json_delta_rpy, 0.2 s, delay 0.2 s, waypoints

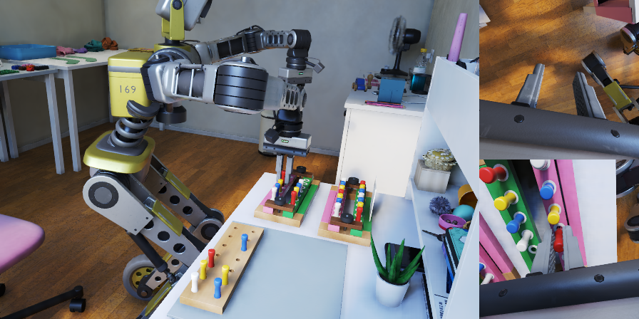R 356 -214 61, 0 0 -100, -92 38 0, 11. L 418 127 182, 0 0 -100, -83 -56 0, 39. Base. Camera 199 -1128 448, 4 94 -35, 100 -2 5

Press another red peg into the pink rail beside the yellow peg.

{"right": {"position": {"x": -0.1, "y": -0.2, "z": -11.2}, "rotation": {"roll": 0.1, "pitch": 0.0, "yaw": 0.0}, "grip": 0.00}, "left": {"position": {"x": -0.5, "y": -0.9, "z": -0.1}, "rotation": {"roll": -0.2, "pitch": -0.2, "yaw": 0.1}}}
